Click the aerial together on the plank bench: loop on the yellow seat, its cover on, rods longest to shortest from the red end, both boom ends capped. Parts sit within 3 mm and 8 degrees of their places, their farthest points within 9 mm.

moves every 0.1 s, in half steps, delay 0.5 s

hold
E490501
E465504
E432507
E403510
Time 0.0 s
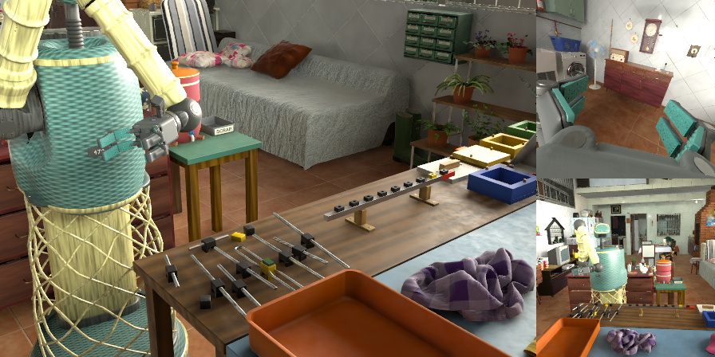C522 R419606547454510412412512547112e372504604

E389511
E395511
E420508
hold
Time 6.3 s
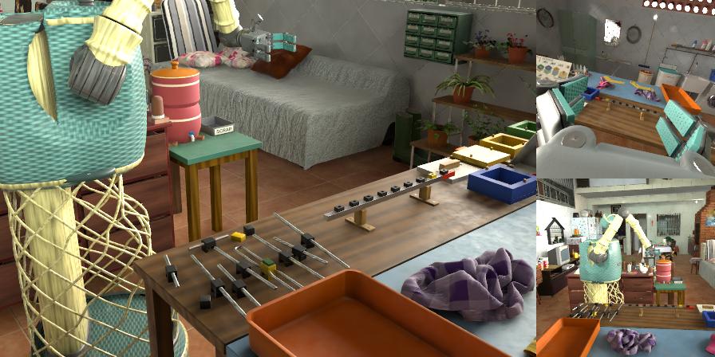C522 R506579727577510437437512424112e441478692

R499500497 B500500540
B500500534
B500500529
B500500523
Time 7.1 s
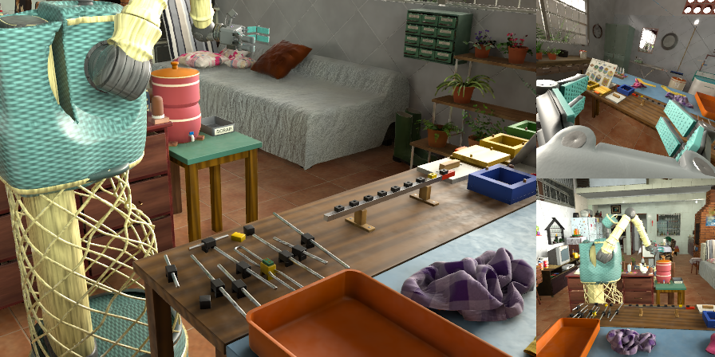C522 R490579767591510461460512409112e437478715

B512500499
B521500499
B529500500
B536500500
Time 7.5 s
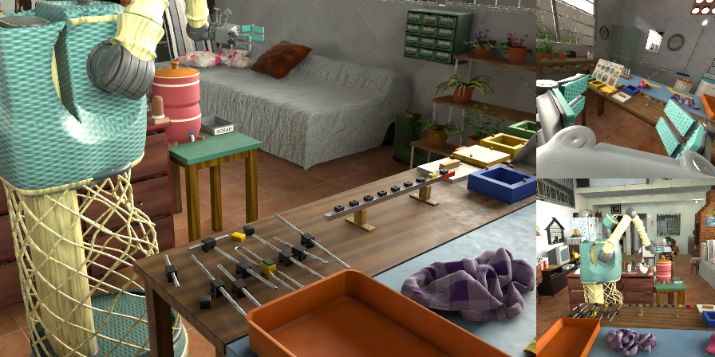C522 R487579773593510465464512407112e436478720

B543500500
B549500501
B555500501
B560500500
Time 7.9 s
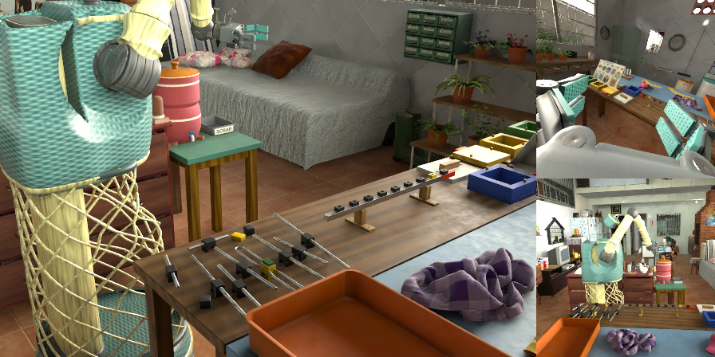C522 R492579776593510465464512407112e440478722

B564500500
B567500501
B568500501
B569500501
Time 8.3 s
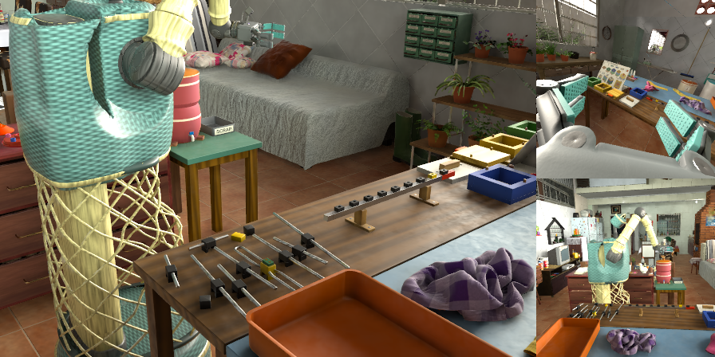C522 R509579788593510465464512407112e455478733

B568500500
B566500500
B564500501
B561500501
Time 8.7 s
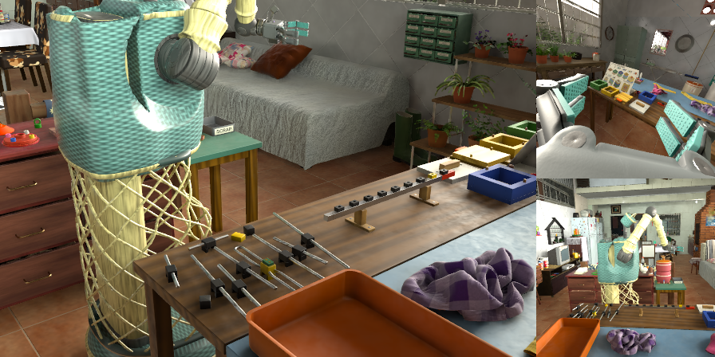C522 R535579807593510465464512407112e484478754

B556500500
B550500500
B544500501
B537500501
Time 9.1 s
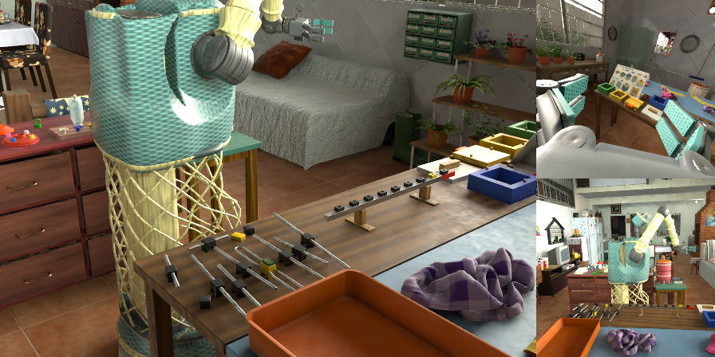C522 R559579824593510466464512407112e508478771

B530500500
B521500500
B512500500
B505500499
